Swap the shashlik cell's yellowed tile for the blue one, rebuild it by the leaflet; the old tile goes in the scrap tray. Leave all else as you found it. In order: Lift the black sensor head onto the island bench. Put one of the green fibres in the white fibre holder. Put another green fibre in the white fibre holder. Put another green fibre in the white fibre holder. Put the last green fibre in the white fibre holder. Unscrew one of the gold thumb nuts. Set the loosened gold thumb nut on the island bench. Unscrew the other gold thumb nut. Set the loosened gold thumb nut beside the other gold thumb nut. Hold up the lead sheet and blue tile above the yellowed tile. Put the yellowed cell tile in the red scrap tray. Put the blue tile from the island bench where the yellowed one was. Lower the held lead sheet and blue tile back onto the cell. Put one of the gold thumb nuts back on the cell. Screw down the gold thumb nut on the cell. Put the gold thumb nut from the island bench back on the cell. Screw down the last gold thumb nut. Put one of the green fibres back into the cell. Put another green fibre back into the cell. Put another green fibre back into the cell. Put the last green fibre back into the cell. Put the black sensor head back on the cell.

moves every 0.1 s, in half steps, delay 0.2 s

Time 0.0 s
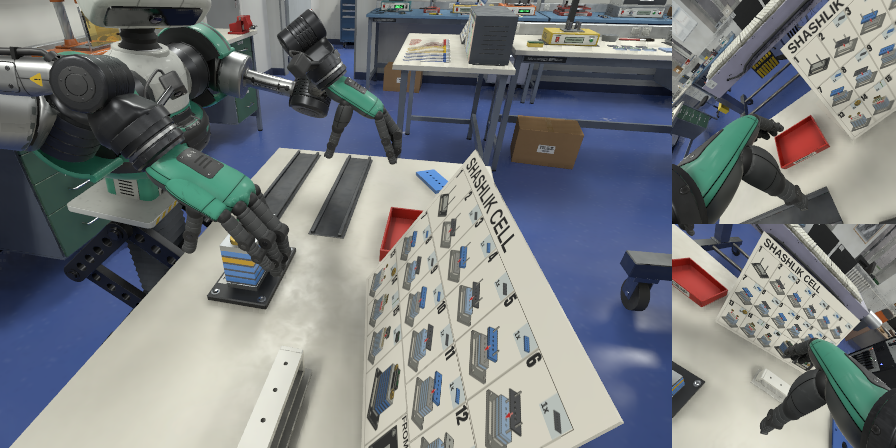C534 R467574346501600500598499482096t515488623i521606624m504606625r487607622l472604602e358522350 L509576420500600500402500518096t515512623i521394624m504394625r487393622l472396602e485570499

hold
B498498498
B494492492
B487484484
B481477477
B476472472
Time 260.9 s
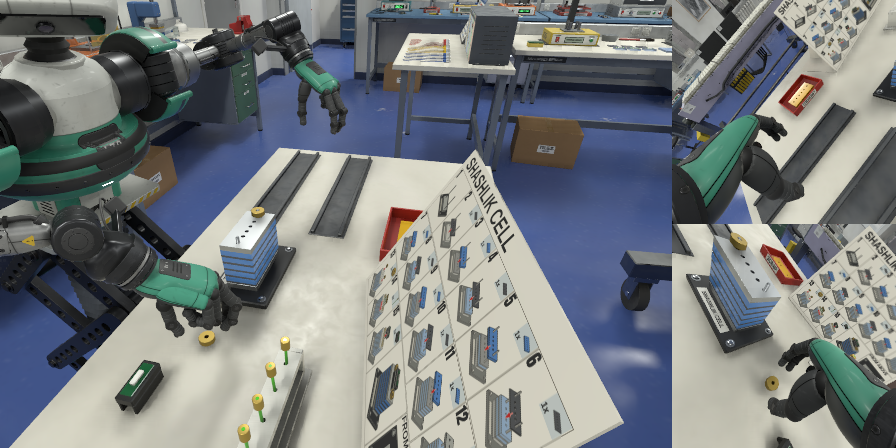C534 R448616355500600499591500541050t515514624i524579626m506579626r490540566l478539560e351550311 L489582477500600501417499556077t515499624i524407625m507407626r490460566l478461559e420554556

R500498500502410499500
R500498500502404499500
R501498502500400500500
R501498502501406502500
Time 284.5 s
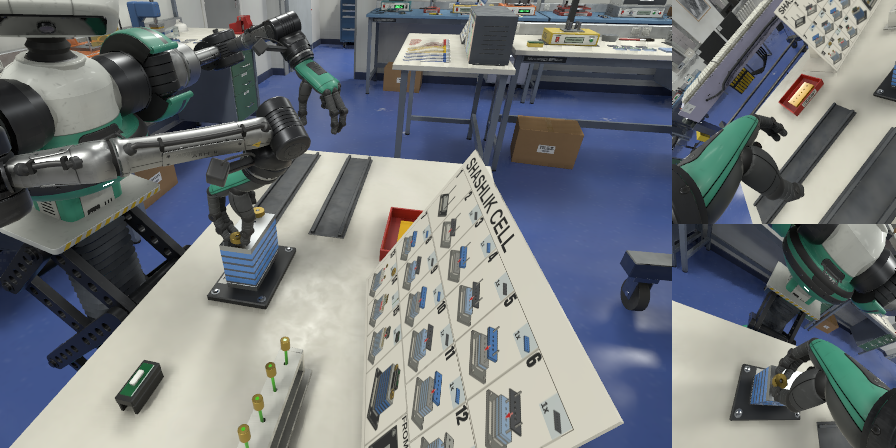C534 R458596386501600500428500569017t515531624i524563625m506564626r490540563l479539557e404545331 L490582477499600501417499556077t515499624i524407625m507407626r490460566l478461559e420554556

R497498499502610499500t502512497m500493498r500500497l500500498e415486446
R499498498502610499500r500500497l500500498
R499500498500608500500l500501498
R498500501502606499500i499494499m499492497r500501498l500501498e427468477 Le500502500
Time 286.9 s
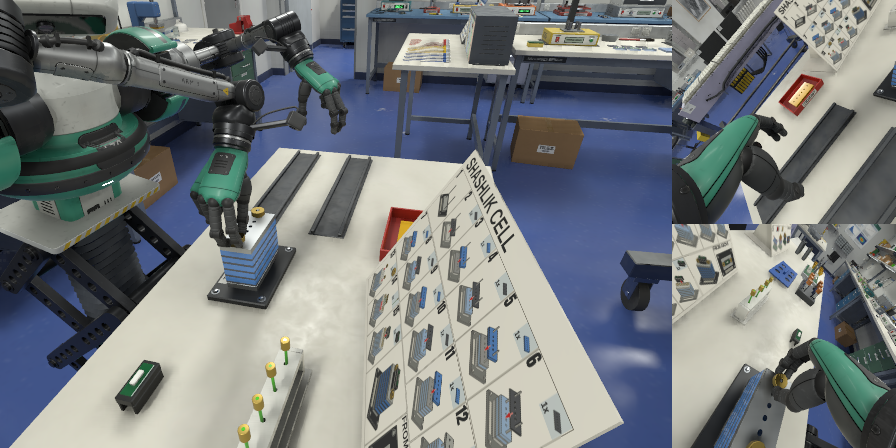C534 R458596387501600500459501409016t516532624i524563626m506564626r490543556l478542551e413521354 L489582477499600501417499556077t515499624i524407625m507407626r490460566l478461559e420554556

hold
Rt501510497m500493498
R498500501501496502500t500504499i500497499m500497499
R499500498501492502500t500499500i500501500m500501500
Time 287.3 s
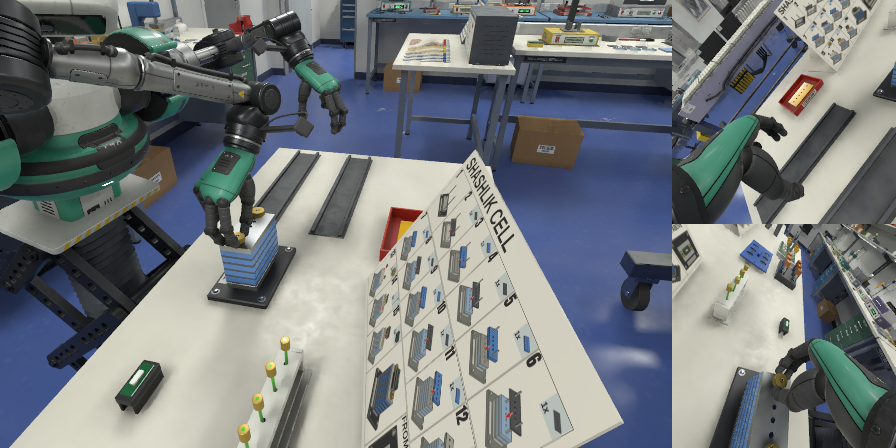C534 R458596387501600501452501413016t516531625i524563626m506563626r490543556l478542551e413521354 L489582477500600501417499556077t515499624i524407625m507407626r490460566l478461559e420554556

R499498498500484500500t500499500
R497498499500476500500t500499500i500502500m500502500
R498500501500450500500t500499500i500503500m500503500e484484489
R500500500500418500500t499497500i500504500m500504500
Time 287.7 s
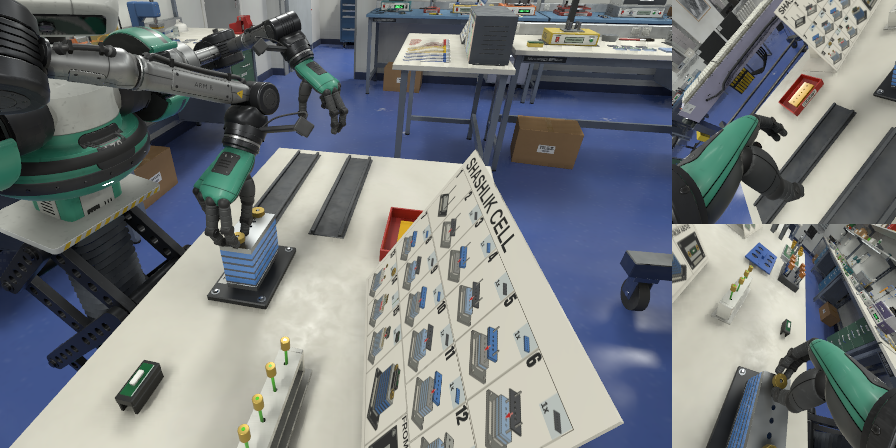C534 R458596386500600501459501409020t516529625i524564626m506565626r490543556l478542551e412521353 L490582477499600501417499556077t515499624i524407625m507407626r490460566l478461559e420554556

R499498498500398500500t499495500i500504500m500504500r500498504l500499501
R497498499502392499500r500499503l501498505e450480449
R497498499502392499500t499498500m500501500r500498507l500499504
R497498499499392498500r500500504l500499503
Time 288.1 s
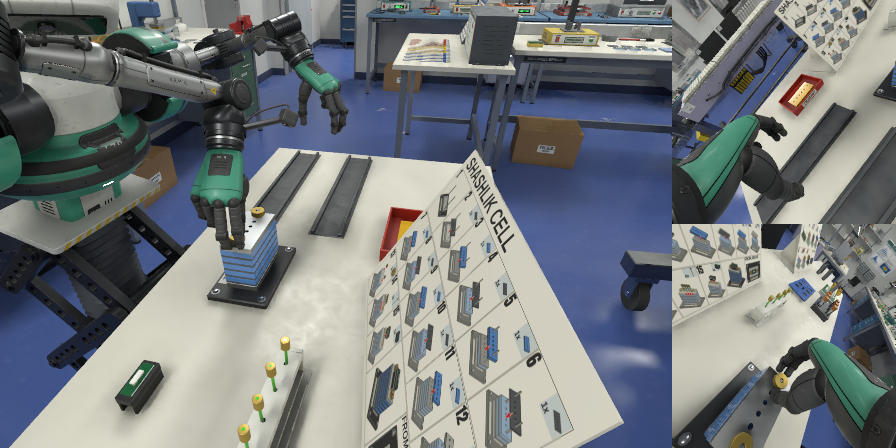C534 R458596387500600501517501401028t515525625i524568626m506569626r490542558l478541552e405517346 L490582477499600501417499556077t515499624i524407625m507407626r490460566l478461559e420554556

R499500498499392498500r500500504l500500502e426510426
R499500498500392500500r500500502
R499500498503392501500r500500502l500500502e415536423
R499498498502392499500r500500502
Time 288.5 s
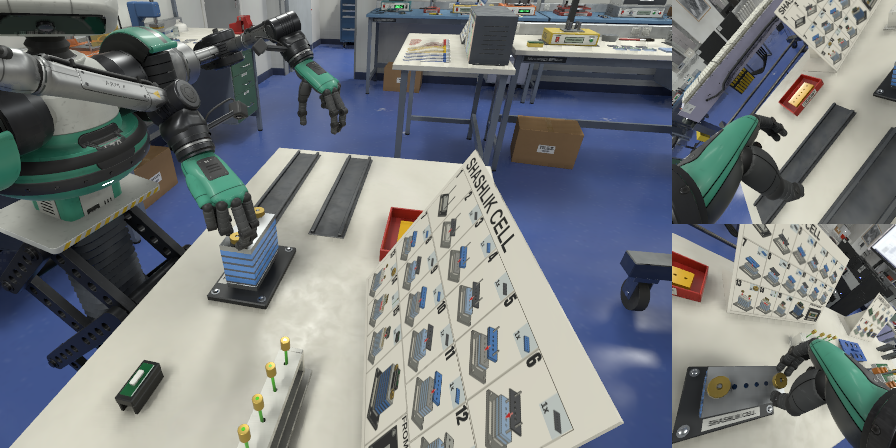C534 R458596386500600500582500442030t515524625i524569626m506569626r490541563l478540556e391519331 L489582477499600501417499556077t515499624i524407625m507407626r490460566l478461559e420554556

R498498497502396499500r500500502l500500502e427540446
R501500497502406499500r500499501l501500501
R503500498502412499500
R503500498503416501500l501499501
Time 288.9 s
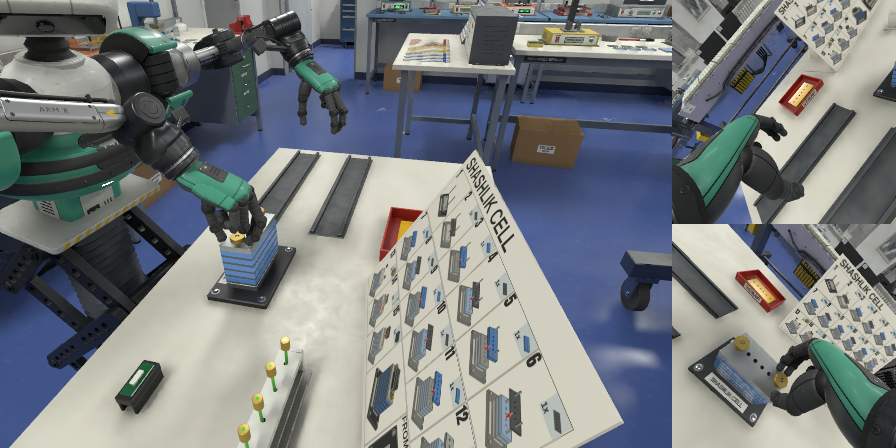C534 R457596386500600500599500514030t515524625i524569626m506569626r490541566l478540559e376526320 L489582477500600501417499556077t515499624i524407625m507407626r490460566l478461559e420554556

R502498496503420501500
R501500497503418501500
R502500499503414501500
R502500499503408501500
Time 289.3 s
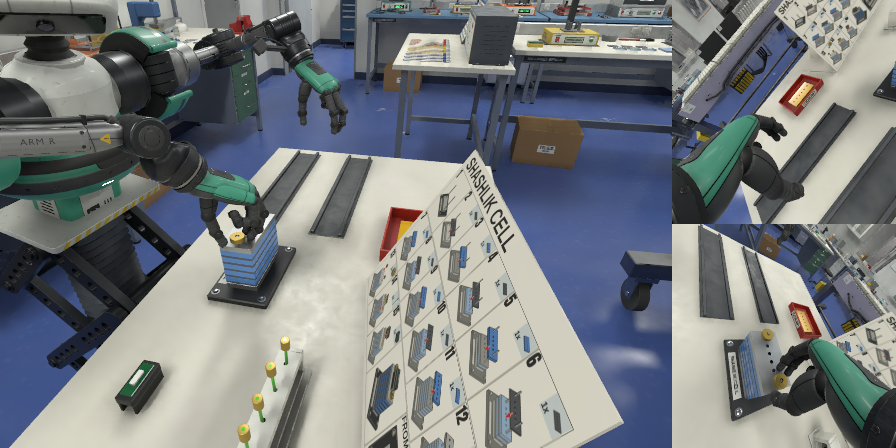C534 R457596385501600499569500573030t515524625i524569626m506569626r490540566l479539560e376535317 L489582477499600501417499556077t515499624i524407625m507407626r490460566l478461559e420554556

R502500499501402502500
R503500501501394502500e576528528
R501500502501392502500
R501500502501390502500e588510552
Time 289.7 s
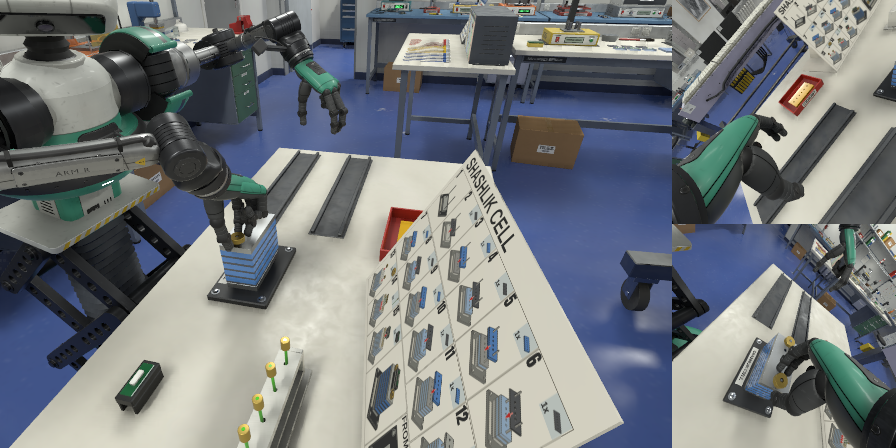C534 R458596385501600500516500599030t515524625i524569626m506569626r490540566l479539560e387543319 L489582477500600501417499556077t515499624i524407625m507407626r490460566l478461559e420554556

R501500502501390502500
R501500502498390501500e579504564
R501500502498390501500e572498568
R501500502498400501500
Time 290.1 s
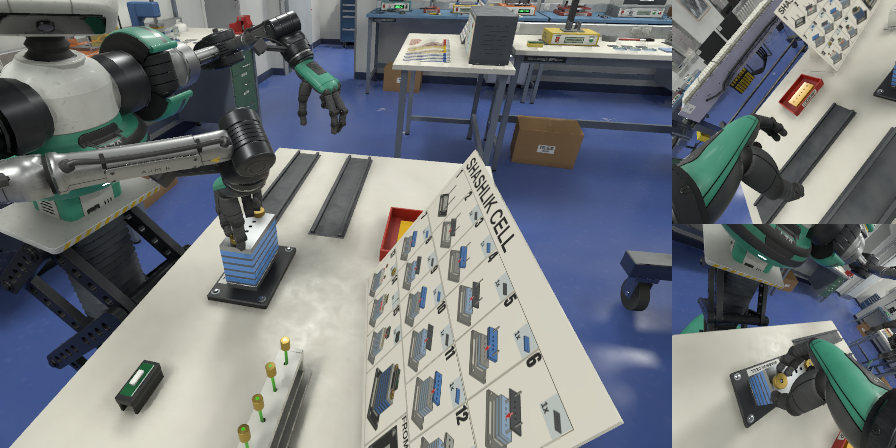C534 R458596385501600502441499581030t515524625i524569626m506569626r490540566l479539560e404545330 L489582477500600501417499556077t515499624i524407625m507407626r490460566l478461559e420554556

R500498500497438502500
hold
hold
hold
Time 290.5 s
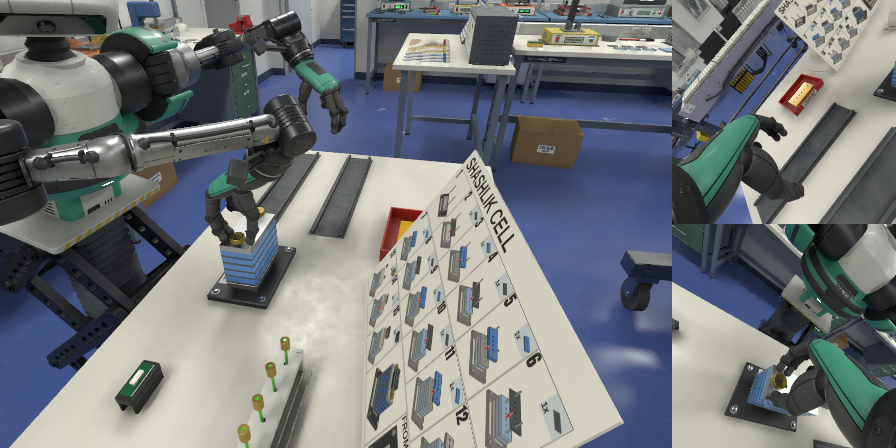C534 R458596386500600502407500537030t515524625i524569626m506569626r490540566l479539560e412545339 L490582477499600501417499556077t515499624i524407625m507407626r490460566l478461559e420554556

R500500500
hold
R501500502
hold
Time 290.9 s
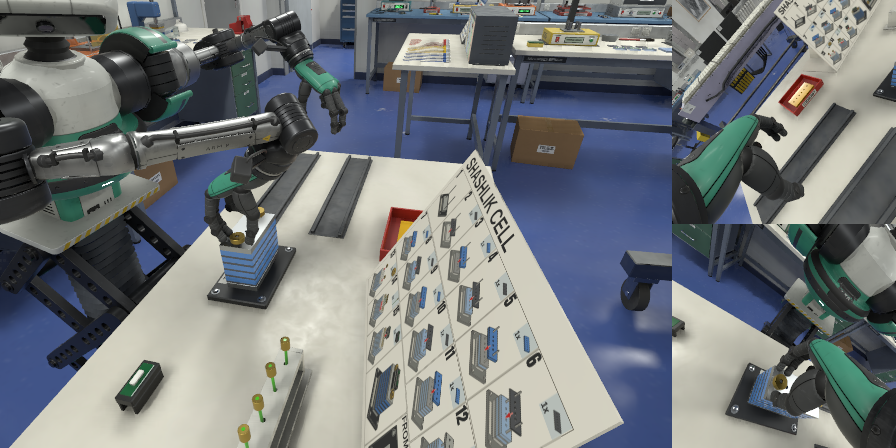C534 R458596386500600501407500537030t515524625i524569626m506569626r490540566l479539560e412545339 L489582477499600501417499556077t515499624i524407625m507407626r490460566l478461559e420554556

hold
Rt500502500i500498500m500498500
R500500500500502500500t500507500i500494500m500494500
R500500500500504500500
R500500500502506499500t500506500i500494500m500494500
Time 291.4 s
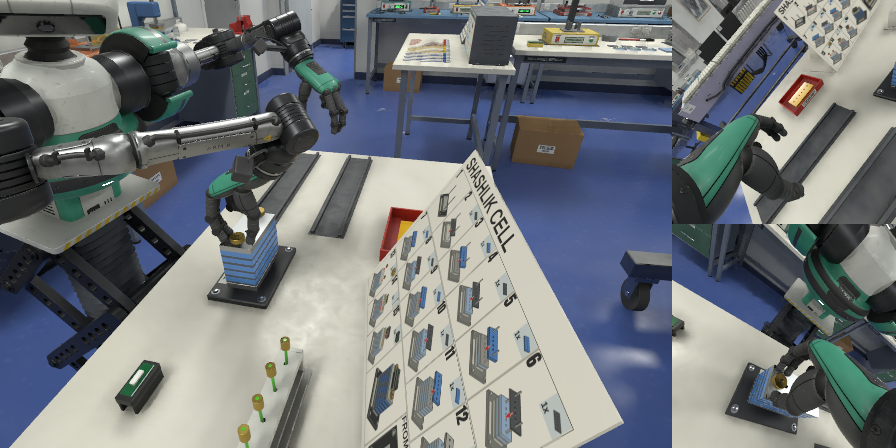C534 R458596386500600501407500537028t515525625i524568626m506568626r490540566l479539560e412545339 L489582477499600501417499556077t515499624i524407625m507407626r490460566l478461559e420554556

R499500498502506499500t500501499i500494499m500494499
R499500498500506500500t500504499i499498499m500498499
R500500500500508500500t501509498i499497499m500497498r500500499l500500499
R500500500500518500500t502514497i499496499m500496498r500500497l500500497
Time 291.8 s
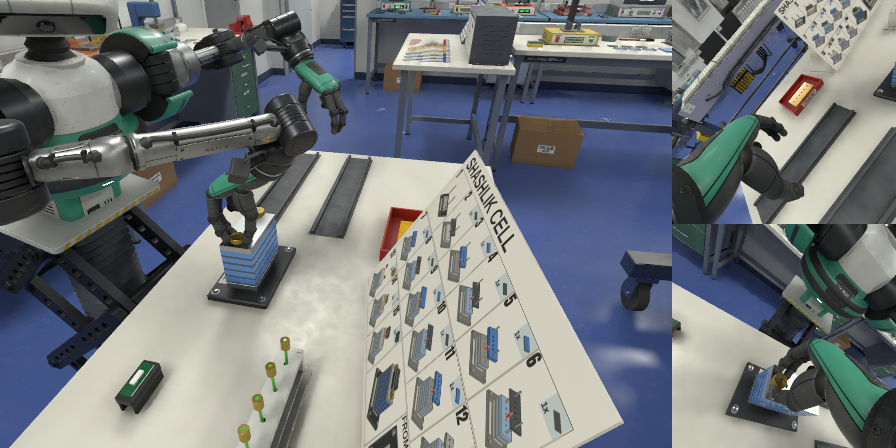C534 R458596386500600501409500540019t514529625i524562626m506563626r490540566l479539560e411545338 L489582477499600501417499556077t515499624i524407625m507407626r490460566l478461559e420554556

R500500500500534500500t502514496i499494498m500494497l501500497e485492483
R500500500500564500500i499493498m500493497r500500497
R497498499500590500500r500500497l501501497
R497498499500604500500e429498438
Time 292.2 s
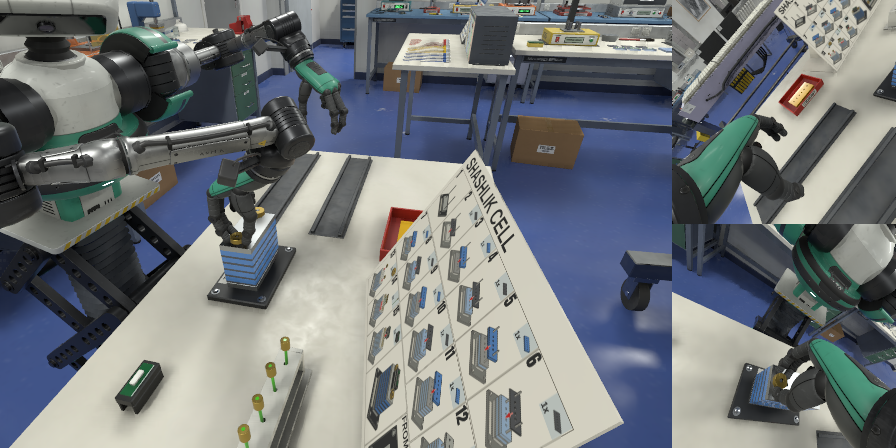C534 R458596386500600501418500557017t515531625i524563625m506564625r490540563l479539557e407544334 L490582477499600501417499556077t515499624i524407625m507407626r490460566l478461559e420554556

R499498498500608500500r500500497l500500498
R500498500502608499500r500500497l500500498e415484446
R500498500501608497500
R497500499501608497500
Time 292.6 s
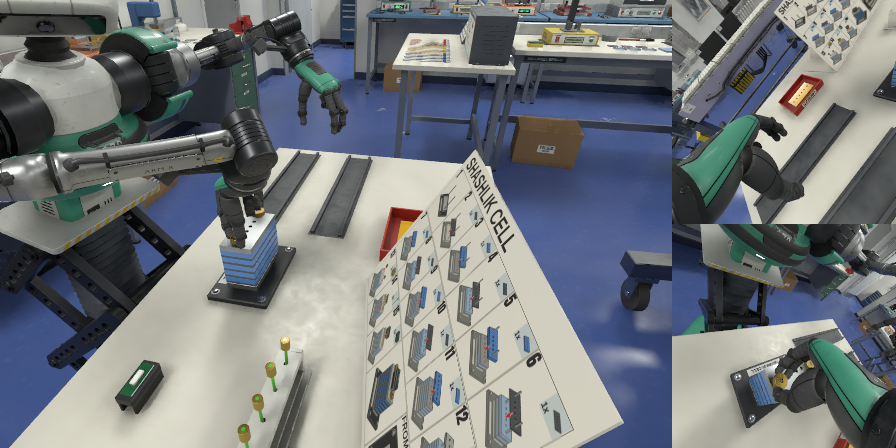C534 R458596385500600500478500597017t514531624i524562625m506563625r490540560l479539554e392543322 L489582477499600501417499556077t515499624i524407625m507407626r490460566l478461559e420554556

R498500501502606499500r500501498l500501498e427470477
R498498501502598499500
R498498501500590500500e463444504
R499498503500584500500t503513497r499501499l500501499
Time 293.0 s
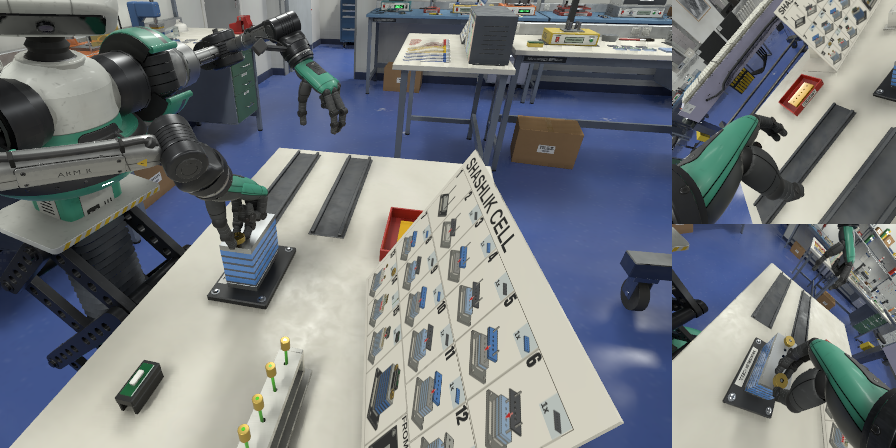C534 R458596385500600500551499586017t514531624i524562625m506563625r491540557l479540552e377537317 L489582477499600501417499556077t515499624i524407625m507407626r490460566l478461559e420554556

R499500503500580500500e491456512
R499500503500580500500e510490508
R499500503498586501500r500502500e529504508
R500500504498596501500
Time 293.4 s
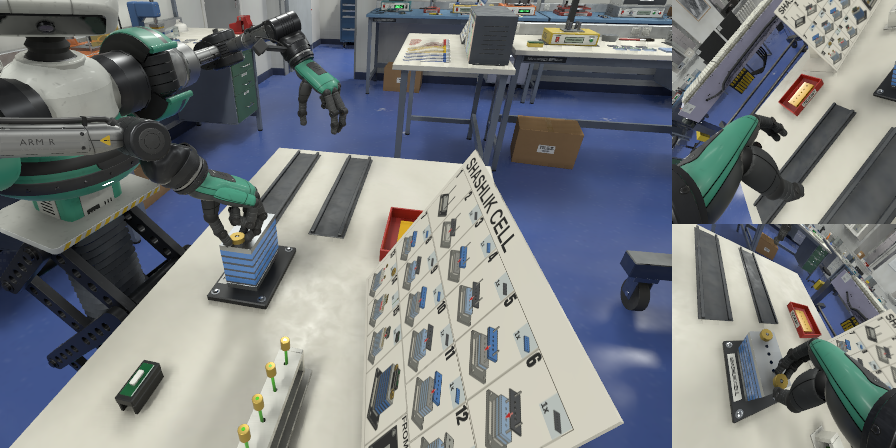C534 R458596386501600501590499543016t514531625i524561625m506563625r490541556l478541551e375529318 L490582477499600501417499556077t515499624i524407625m507407626r490460566l478461559e420554556

R500500504497604499500t505513496
R500500504497608499500
R500500504498608501500e590464569
R499500503498608501500
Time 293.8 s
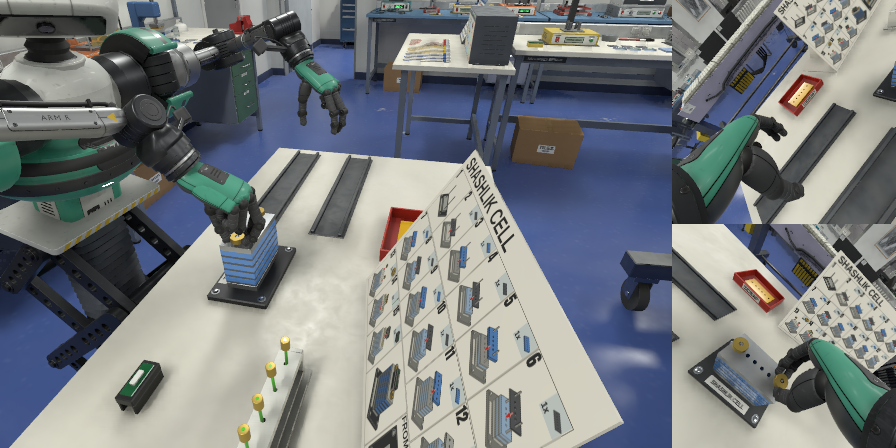C534 R458596386501600502597500476016t514531625i524561625m506564625r490543556l478541551e387526325 L489582476499600501417499556077t515499624i524407625m507407626r490460566l478461559e420554556

R499500503497608502500e583472585
R502500503497610502500e573478584
R502500503498610504500
R501500502499610503500e552494574
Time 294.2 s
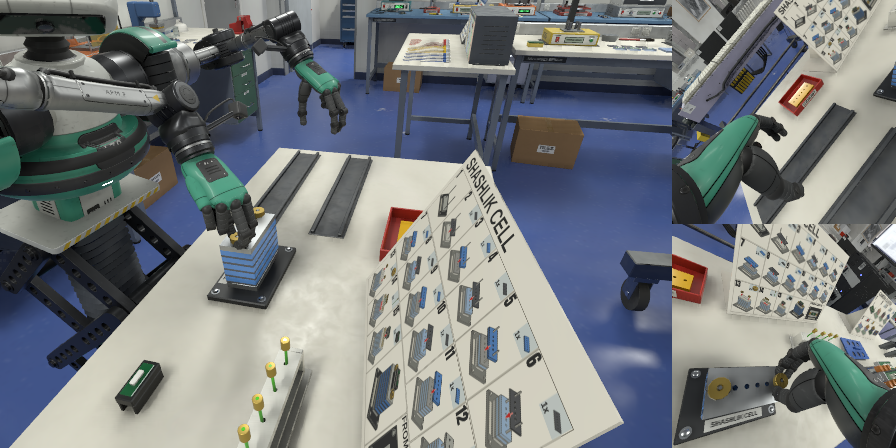C534 R458596387501600502544501410016t515531624i524562625m506564625r490543556l478541551e403520341 L489582477500600501417499556077t515499624i524407625m507407626r490460566l478461559e420554556

R501500502499608503500e542496564
R501498502498608501500
R499500503499582503500
R499500503499540503500
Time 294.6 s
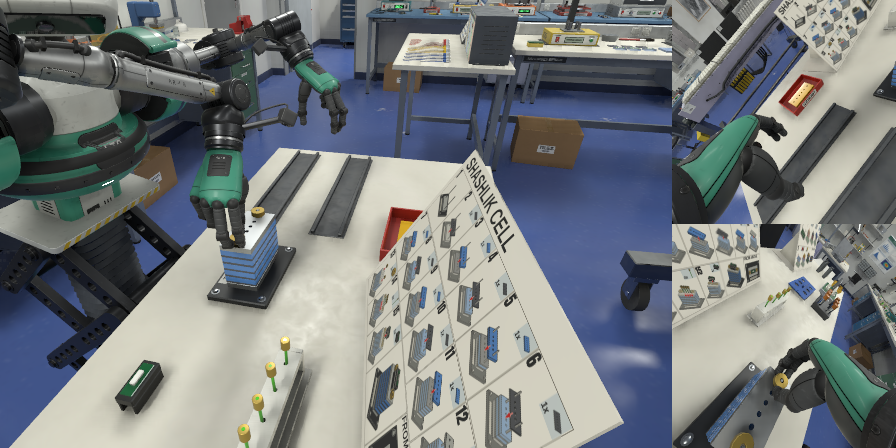C534 R458597387502600501478502403016t515532624i524562625m506564625r490543556l478541551e412521352 L489582477500600501417499556077t515499624i524407625m507407626r490460566l478461559e420554556

hold
hold
R499500503501500502500
hold
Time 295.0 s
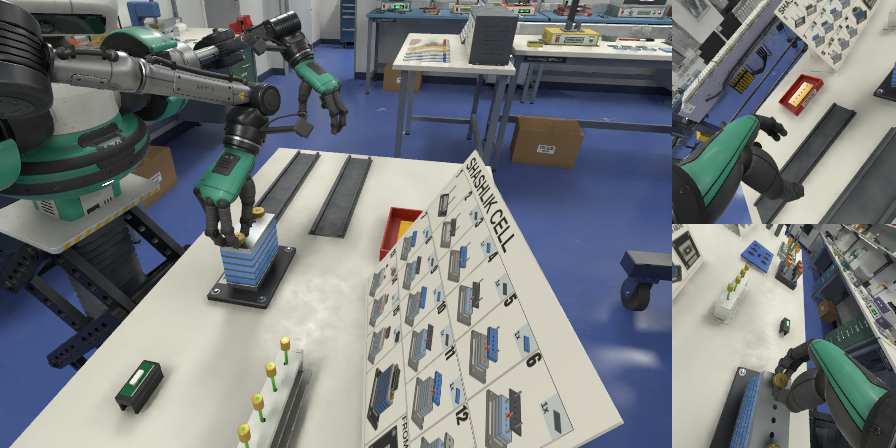C534 R458597387501600501452501412016t516531624i524562625m506564625r490543556l478541551e413522354 L489582477500600501417499556077t515499624i524407625m507407626r490460566l478461559e420554556

Rt501508498i499495499m500495499
R500498500500496500500t500502500i500499500m500498500
R499498498500490500500t500499500i500501500m500501500
R499498498500482500500t500499500i500501500
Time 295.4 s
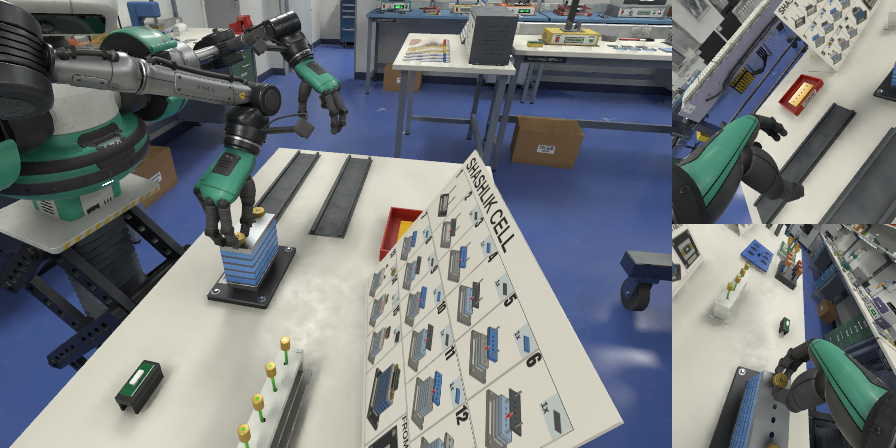C534 R458597387501600501452501412017t516531624i525563626m506564626r490543556l478541551e413522354 L489582477499600501417499556077t515499624i524407625m507407626r490460566l478461559e420554556

R500500500500468500500t500499500i500502500m500502500e491488496
R500500500500436500500t500498500i500502500m500503500
R499498498500408500500t500495500i500505500m500505500r500499502l500499501
R497498499500394500500t499496500i499504500m500503500l500499503e457478456
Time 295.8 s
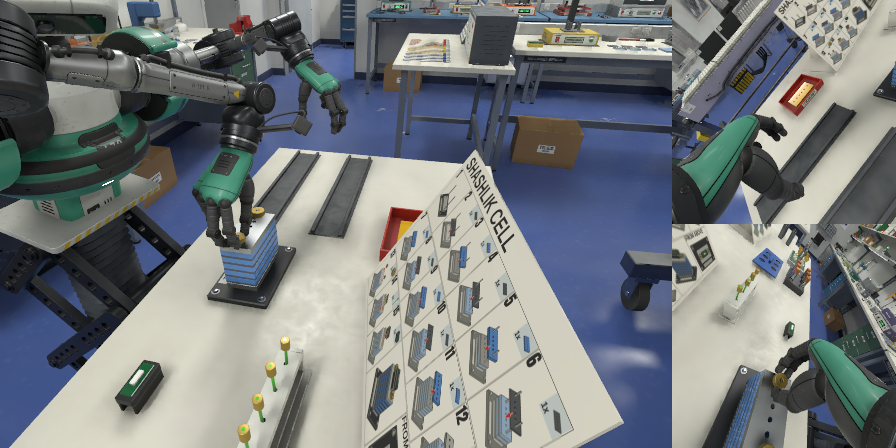C534 R458597387501600501469501405021t516529625i525565626m506566626r490543556l478541551e411520352 L490582477499600501417499556077t515499624i524407625m507407626r490460566l478461559e420554556

R497500499500392500500r500498506l501498507
R497500499500392500500r500500504e439488439
R499500498500392500500r500499503l500500503
R499498498502392499500r500500502l500500502
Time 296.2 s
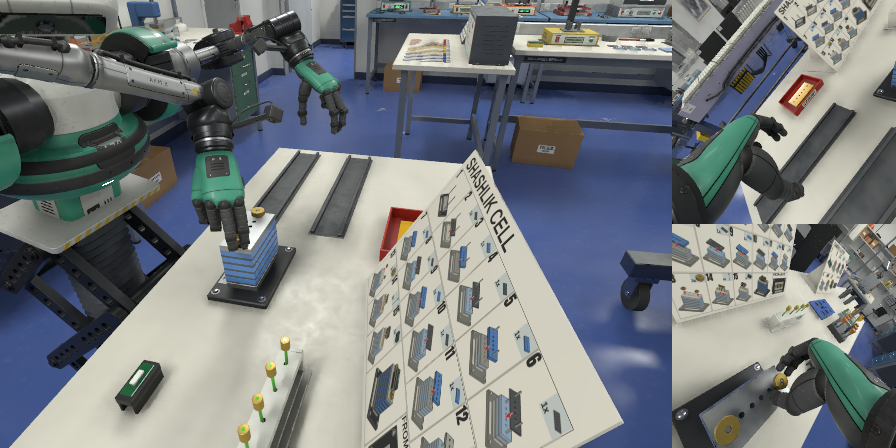C534 R458596387500600501543501410029t516525625i524569626m506569626r490541561l479539555e401517341 L489582477500600501417499556077t515499624i524407625m507407626r490460566l478461559e420554556

R499498498502392499500r500500502l500500502e416528420
R499498498502390499500r500500502
R499498498502392499500r500500502e421542441
R499500498502402499500
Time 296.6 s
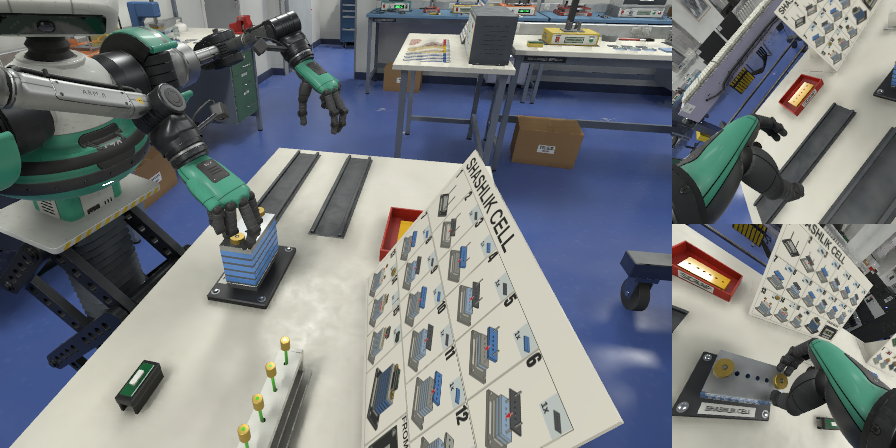C534 R458596386500600500594500466029t515525625i524569626m506569626r490541564l478539559e385522326 L489582477499600501417499556077t515499624i524407625m507407626r490460566l478461559e420554556

R501500497502410499500r500499501
R501500497503414501500r500499501
R503500498503418501500
R503500498503420501500
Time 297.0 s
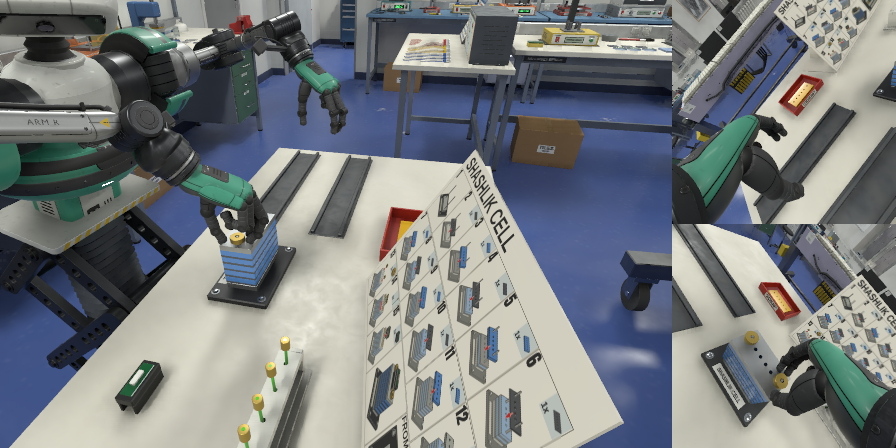C534 R457596386500600499594500535029t515525625i524569626m506569626r490541565l479539559e375530318 L489582477499600501417499556077t515499624i524407625m507407626r490460566l478461559e420554556

R503500498503416501500
R502500499503412501500
R502500499503406501500
R502500499501398502500e567528522
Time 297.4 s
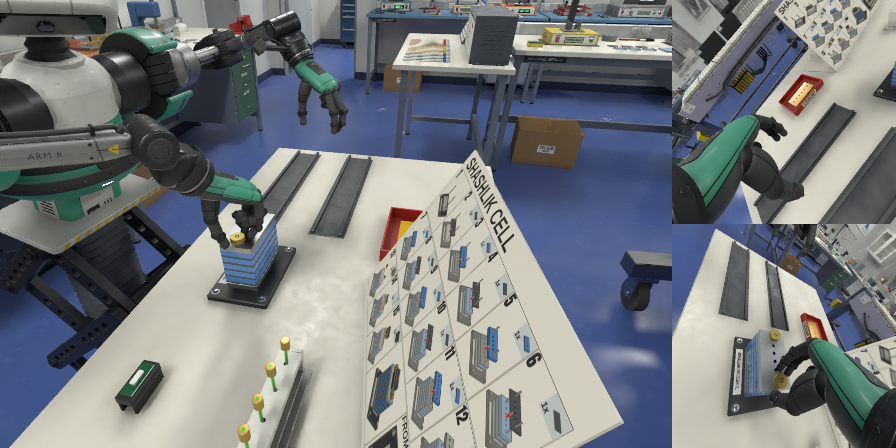C534 R458596385501600500558500582029t515525625i524569626m506569626r490540566l479539559e379539317 L489582477500600501417499556077t515499624i524407625m507407626r490460566l478461559e420554556

R501500502501392502500
R501498502501390502500e584512545
R501500502501390502500
R501500502500390500500
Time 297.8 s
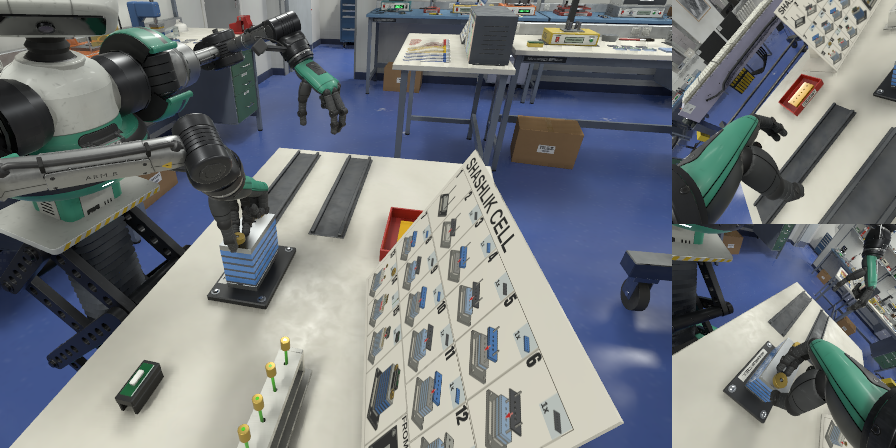C534 R458596385501600501479500598029t515525625i524569626m506569626r490540566l479539559e393544323 L490582477500600501417499556077t515499624i524407625m507407626r490460566l478461559e420554556

R499502503498390501500e579504567
R501498502498390501500
R500498500498414501500e550494554
R500498500498456501500
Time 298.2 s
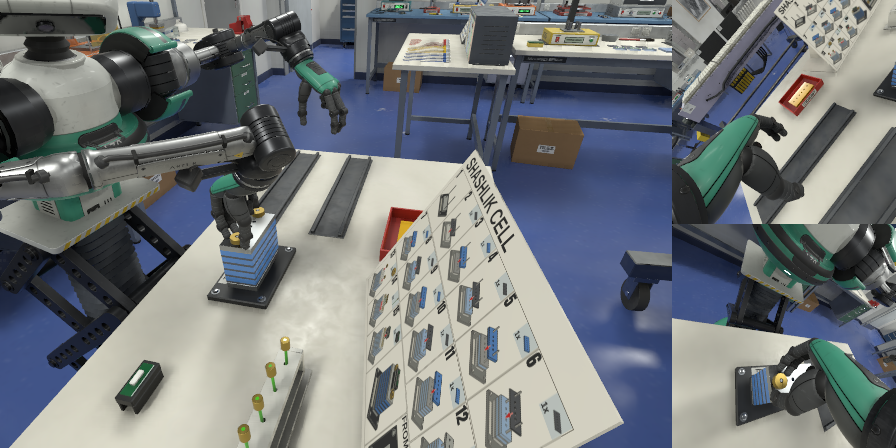C534 R458597386501600502421500562029t515525625i524569626m506569626r490540566l479539559e409545335 L489582477499600501417499556077t515499624i524407625m507407626r490460566l478461559e420554556

hold
hold
hold
hold
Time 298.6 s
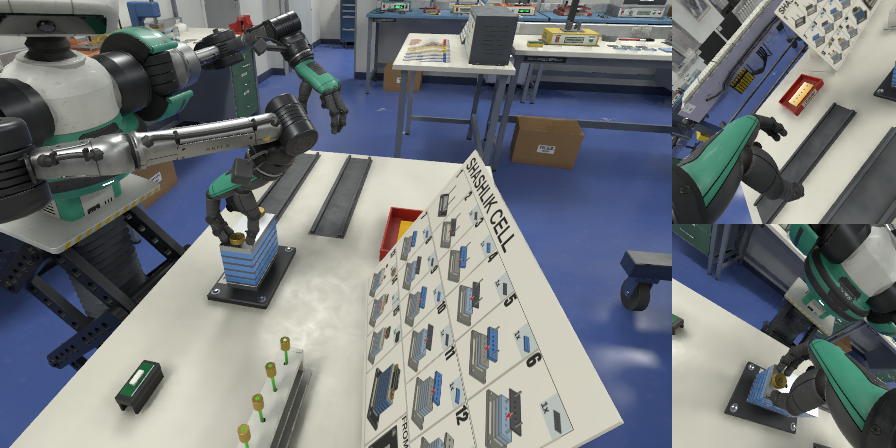C534 R458596386501600502407500537029t515525625i524569626m506569626r490540566l479539559e412545339 L489582477500600501417499556077t515499624i524407625m507407626r490460566l478461559e420554556

R500500500498502501500t500504500i500495500m500496500
R500500500498504501500t500506500i500493500m500494500
R498500501500506500500t500506500i500493500m500494500
R498500501500506500500t500505499i500493499m500494499
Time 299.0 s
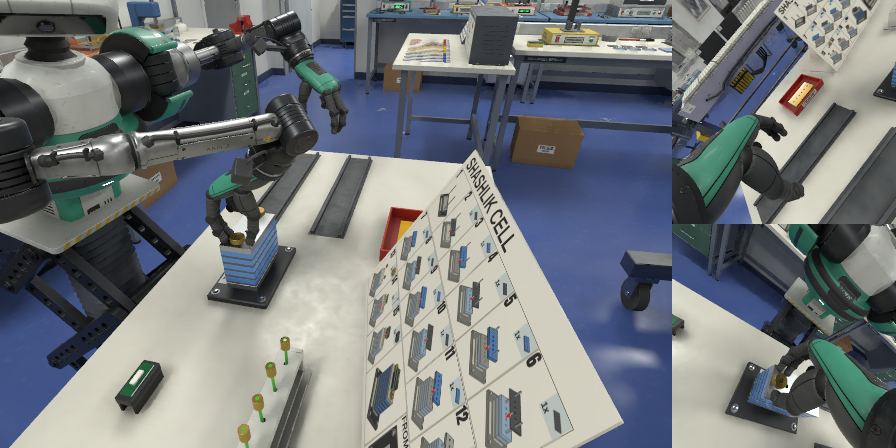C534 R458596386500600501407500537025t515527625i524567626m506567626r490540566l479539559e412545339 L490582477499600501417499556077t515499624i524407625m507407626r490460566l478461559e420554556

R500498500500506500500t500501499i500498499m500494499
R500500500500508500500t500505499i499496499m500498499
R500500500500518500500t501510497i499495498m500497498r500500498l500500499
R502498499500534500500t501514496i499492498m500494497r500500497l501500497
